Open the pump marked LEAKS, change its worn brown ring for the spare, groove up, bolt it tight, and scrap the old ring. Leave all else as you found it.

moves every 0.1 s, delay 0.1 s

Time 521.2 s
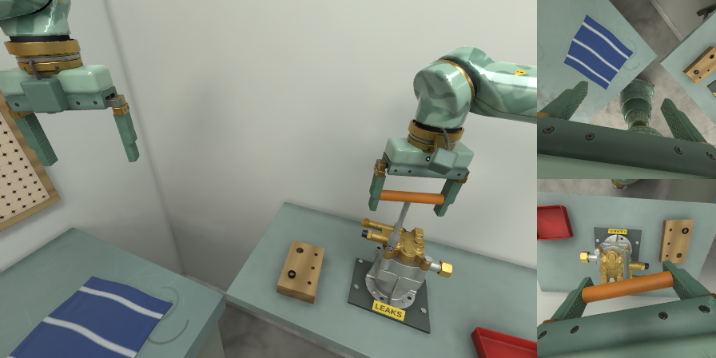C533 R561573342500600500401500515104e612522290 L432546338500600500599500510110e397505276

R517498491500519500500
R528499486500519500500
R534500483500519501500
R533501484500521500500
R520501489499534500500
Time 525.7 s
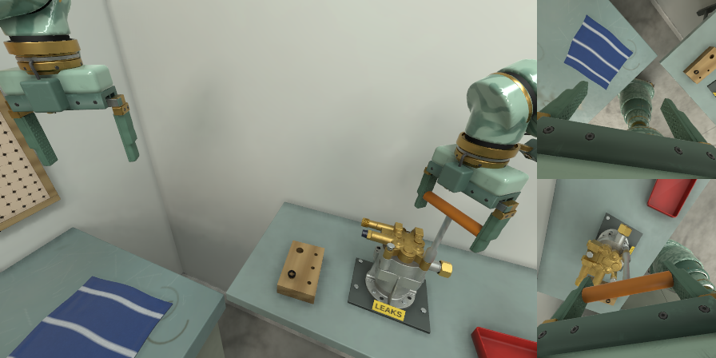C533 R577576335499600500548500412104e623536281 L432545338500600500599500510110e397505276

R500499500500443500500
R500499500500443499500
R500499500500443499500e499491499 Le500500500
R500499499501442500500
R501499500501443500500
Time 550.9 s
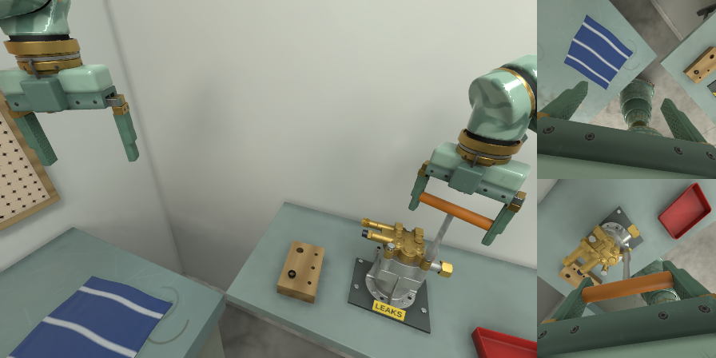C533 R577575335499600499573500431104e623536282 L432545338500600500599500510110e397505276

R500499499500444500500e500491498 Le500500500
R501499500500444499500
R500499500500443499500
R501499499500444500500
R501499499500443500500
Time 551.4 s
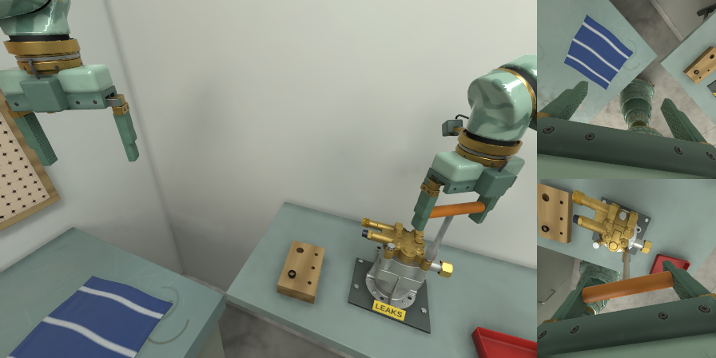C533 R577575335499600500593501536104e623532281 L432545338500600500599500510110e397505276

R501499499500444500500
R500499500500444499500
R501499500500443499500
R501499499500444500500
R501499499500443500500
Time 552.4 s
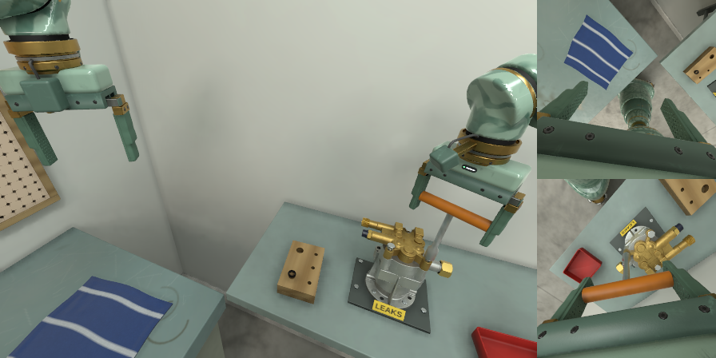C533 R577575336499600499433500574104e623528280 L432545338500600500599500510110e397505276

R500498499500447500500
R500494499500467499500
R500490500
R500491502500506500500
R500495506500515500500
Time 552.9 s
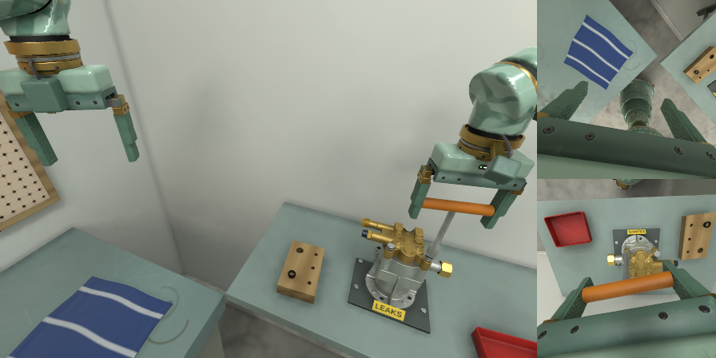C533 R577573336500600500403500524104e622525279 L432545338500600500599500510110e397505276

R500498520500519500500
R500499536500519500500
R500500545501519500500
R500501543501521499500
R500501527501534499500
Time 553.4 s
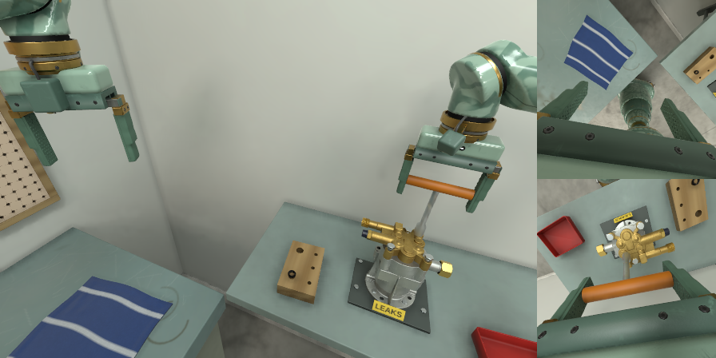C533 R577572353500600499418500558104e613524290 L432545338500600500599500510110e397505276

R500500510501547499500
R501499500502553500500
R501499499501555500500
R500499499500555500500
R500499500500555500500
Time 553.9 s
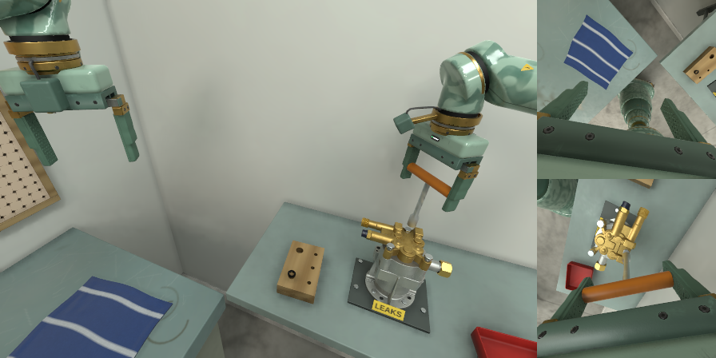C533 R577573356500600500497500600104e611526292 L432545338500600500599500510110e397505276

R500500499500554500500
R500499499500554500500
R500499499500554499500
R500499500501555499500
R500500499501554500500
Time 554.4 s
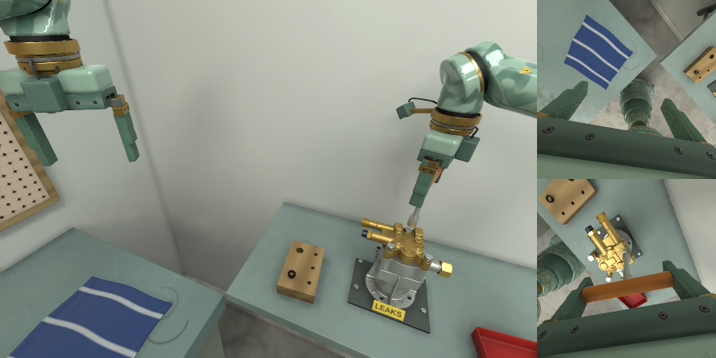C533 R577573356500600499576500565104e612528293 L432545338500600500599500510110e397505276

R500500499500554500500
R500499499500555500500
R500499499500555500500
R500499499500555500500
R500500499500554499500
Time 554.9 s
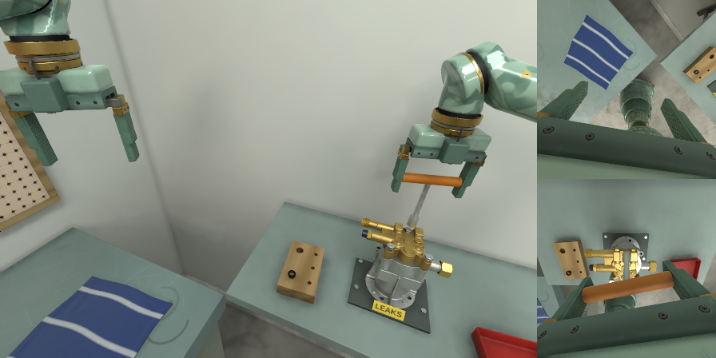C533 R577573355499600500593501463104e612532293 L432545338500600500599500510110e397505276

R499499500500554499500
R499499499500555500500
R500499499500555500500
R500500499500555500500
R500500500500554500500
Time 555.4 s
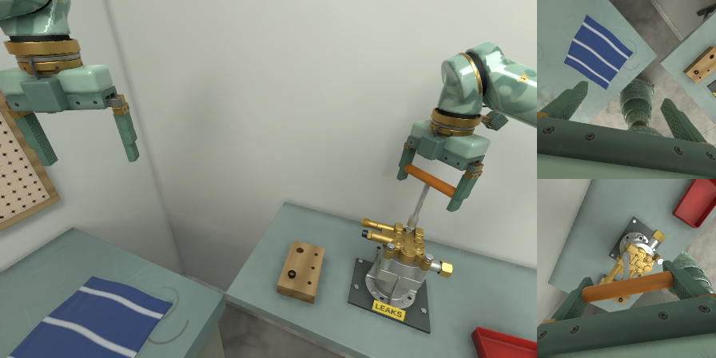C533 R577573355499600499520500402104e612535294 L432545338500600500599500510110e397505276

R500499500500555500500
R500499499500555499500
R499499499501555499500
R499500499501554500500e500504501
R500499500500550500500
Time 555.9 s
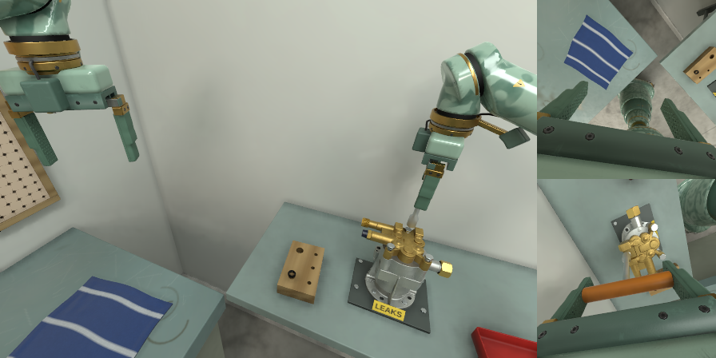C533 R577573355500600500436500423104e612539295 L432545338500600500599500510110e397505276

R500499500500532500500
R500499499500513500500
hold
hold
R500499500500522500500
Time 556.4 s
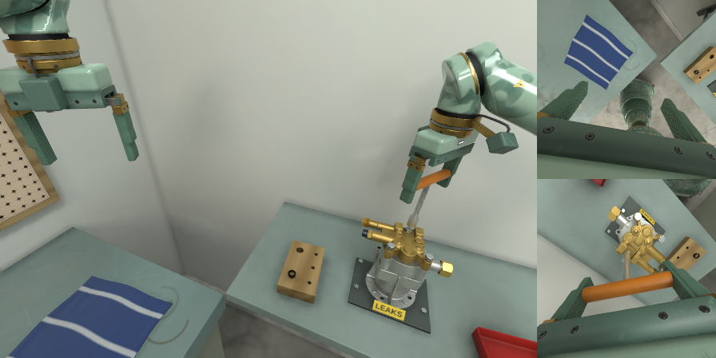C533 R577573355500600500412499453104e611539295 L432545338500600500599500510110e397505276

R500499500500541500500
R500500500500532500500
hold
R500499499
hold
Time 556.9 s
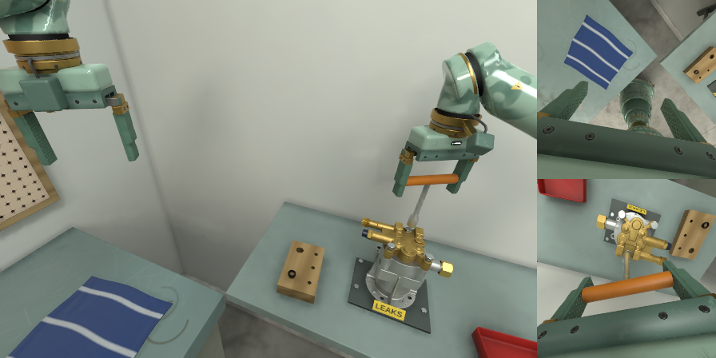C533 R577573355499600499400499491104e611541295 L432545338500600500599500510110e397505276

R499499499
R498501499
R497503498
R498504498
R500504498
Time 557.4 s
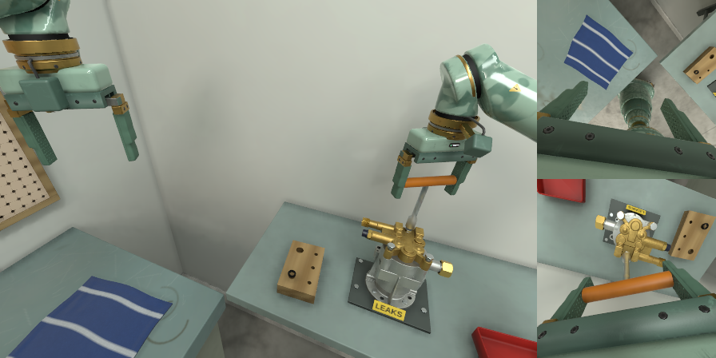C533 R576574355499600499400499491104e611541295 L432545338500600500599500510110e397505276

R500504499501500501500
R500503499
R500501499500500500500
hold
hold
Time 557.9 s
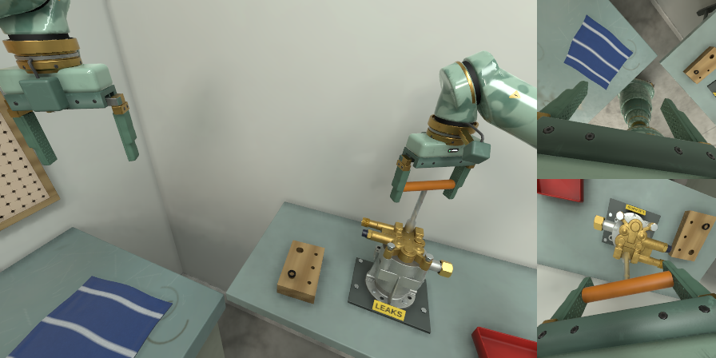C533 R576576355499600500400499491104e612543295 L432545338500600500599500510110e397505276

hold
R500499499500477500500
R500499499500454500500
R500499499500444500500
R500499499500442500500
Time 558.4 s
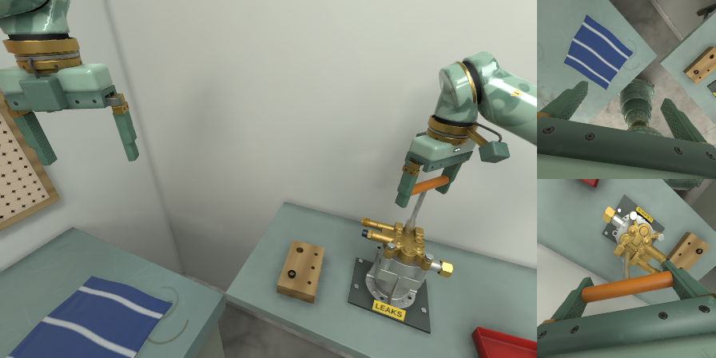C533 R576576355499600500413499451104e612542295 L432545338500600500599500510110e397505276

R500499499500442500500
R500499499500442500500
R500499499500442499500
R500499499500442499500
R501499499500443500500
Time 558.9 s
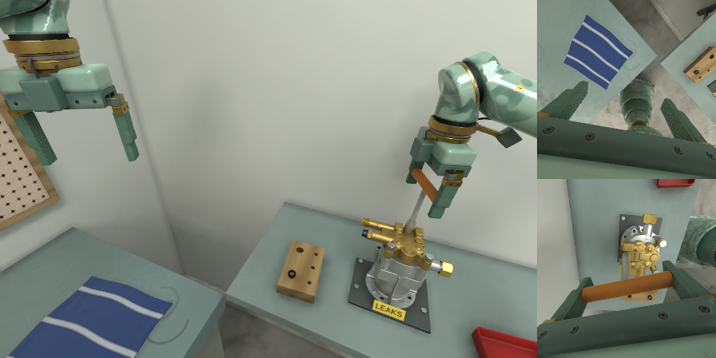C533 R576576355499600500499500400104e613537294 L432545338500600500599500510110e397505276

R501499499500443500500
R501499499500443500500
R500499499500442499500
R500499499500442499500
R501499499500442500500
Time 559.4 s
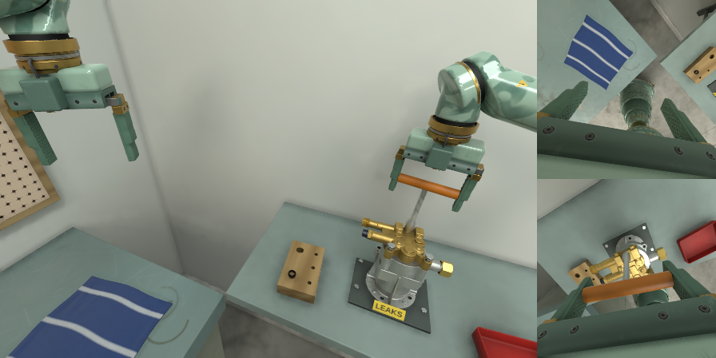C533 R576576355499600500591501458104e613533293 L432545338500600500599500510110e397505276

R501499499500442500500
R500499499500443500500
R500499500500442499500
R500499500500442499500
R500499499500443500500
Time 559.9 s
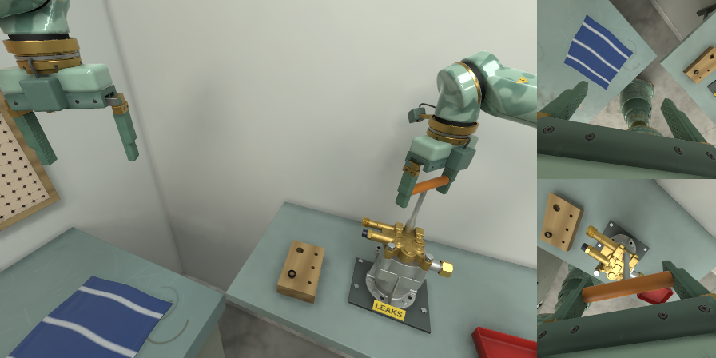C533 R576576355499600500587501549104e613530292 L432545338500600500599500510110e397505276

R500499499500443500500
R500499499500443500500
R500499499500443500500
R500499499500443500500
R500499499500443500500
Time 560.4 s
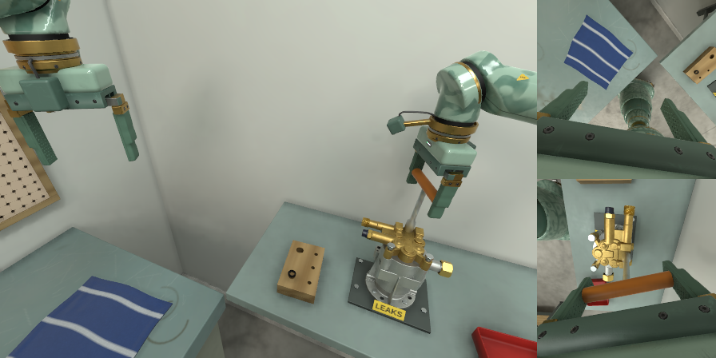C533 R576576355499600500502500600104e612527292 L432545338500600500599500510110e397505276

R500499499499443500500
R500498499499446500500
R500495499500465500500
R500492498500490500500
R500493499500520500500
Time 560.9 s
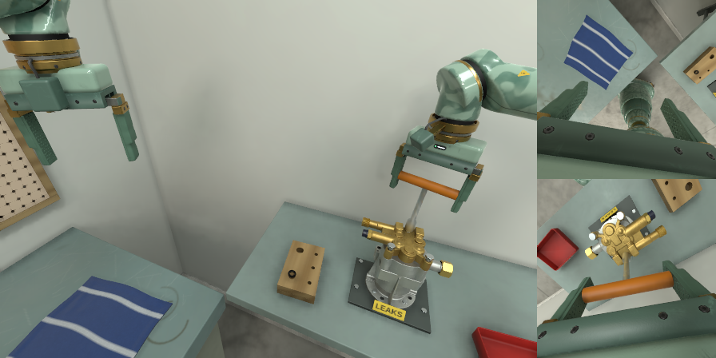C533 R576575355499600500429500570104e612524291 L432545338500600500599500510110e397505276

R500496500500543500500
R500499500500554500500
R500499499500557499500
R500499499500556500500
R500499499500555500500
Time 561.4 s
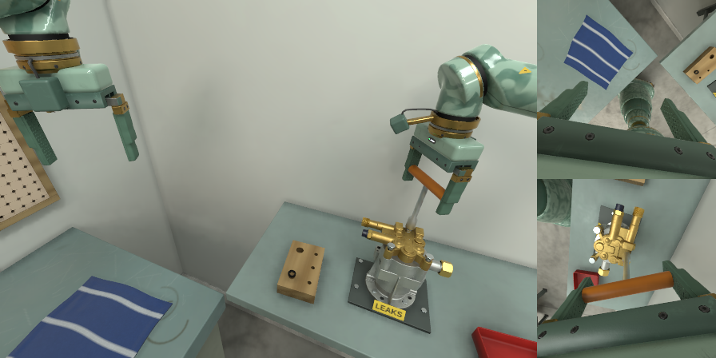C533 R576574355500600500502500600104e612526292 L432545338500600500599500510110e397505276

R501500499500556500500
R501499500500557499500
R500499499500557500500
R500499499500556500500
R500499499500557500500
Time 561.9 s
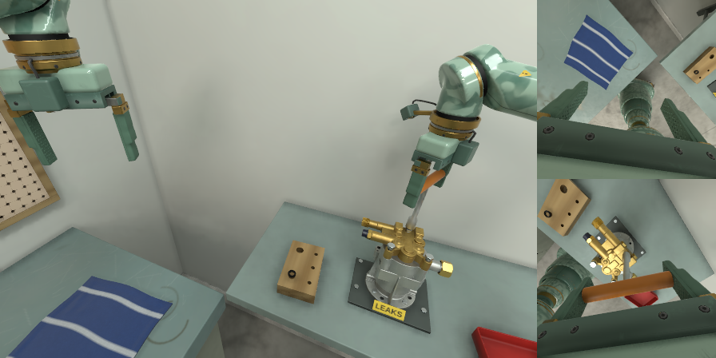C533 R576574355499600500591501542104e612529292 L432545338500600500599500510110e397505276

R500499500500556499500
R499499499500556499500
R499499499500557500500
R500499499500556500500
R500499499500557500500
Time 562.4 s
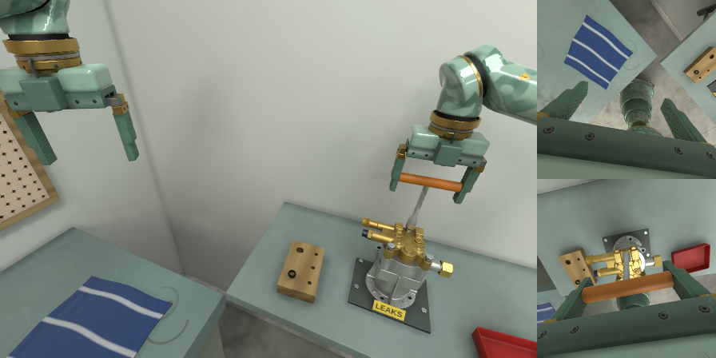C533 R576574355499600500588501453104e612531293 L432545338500600500599500510110e397505276

R500499499500557500500
R500499499500557500500
R500499499500556500500
R500499500500556500500
R499499499499556500500
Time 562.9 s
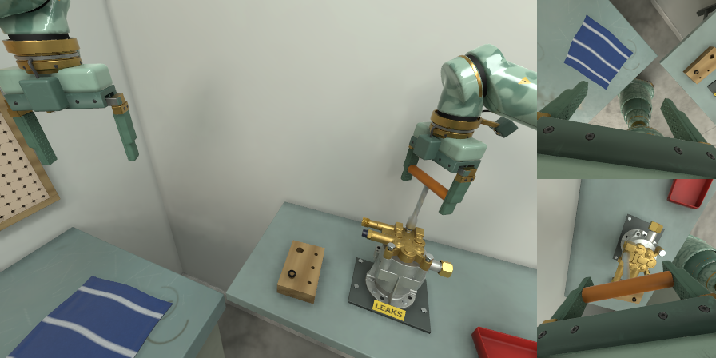C533 R576574355499600500506500400104e613535293 L432545338500600500599500510110e397505276

R499499499500556500500
R499499500500556500500
R500499500500556500500
R500499500500557500500
R500499499500553500500
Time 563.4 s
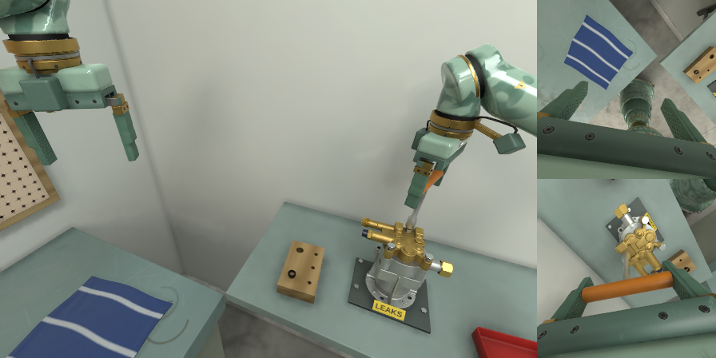C533 R576574355499600500412499452104e612540295 L432545338500600500599500510110e397505276

R500501499500533500500
R500503499500513500500
R500504500
R500503500
R500502499500500500500
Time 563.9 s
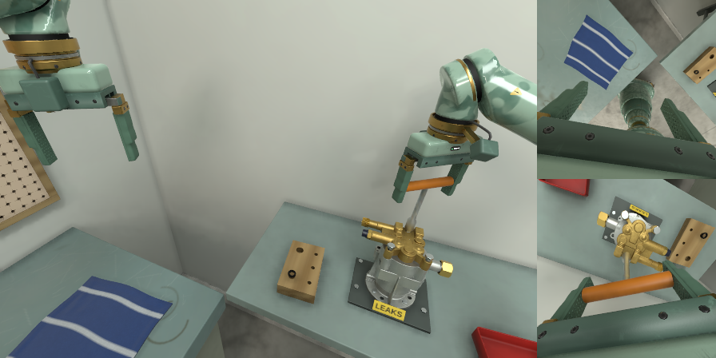C533 R576576355499600500402499480104e612542295 L432545338500600500599500510110e397505276

hold
hold
hold
R500499499500477500500
R500499499500454500500
R500498499500443500500
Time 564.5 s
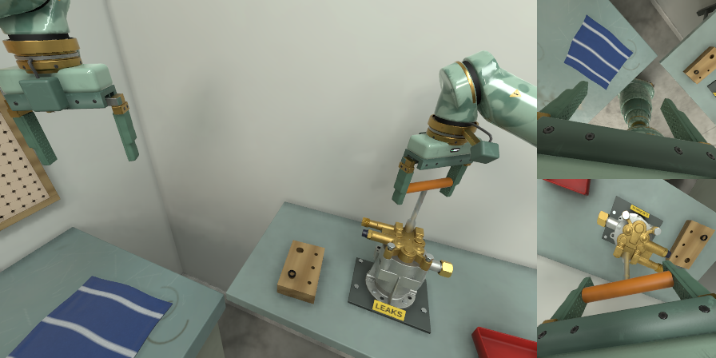C533 R576576355499600500405499469104e612542295 L432545338500600500599500510110e397505276

R500498499500443499500
R500499499500443499500
R501499499500443500500
R501499499500442500500
R501499499500442500500
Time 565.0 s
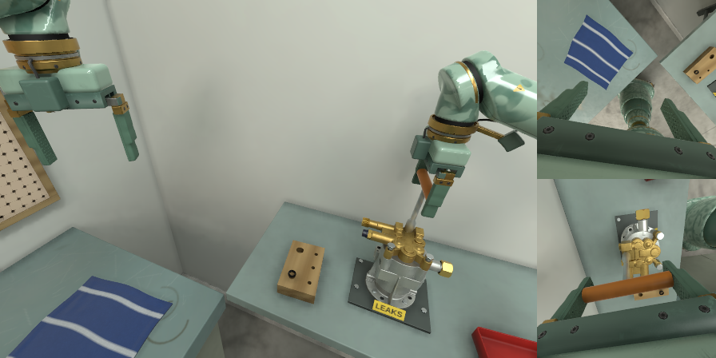C533 R576576355498600500489500401104e613537293 L432545338500600500599500510110e397505276

R500499499500442499500
R501499499500442499500
R501499499500443499500
R501499499500443500500
R501499499500442500500
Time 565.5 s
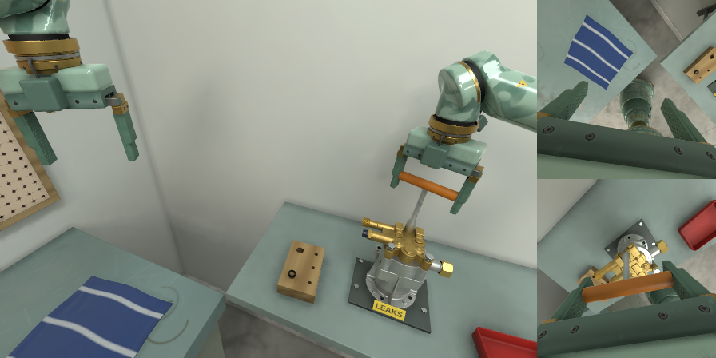C533 R576576355499600500580501441104e613533293 L432545338500600500599500510110e397505276

R501499499500443499500
R501499499500443499500
R501499499500442499500
R501499499500442499500
R501499499500443499500
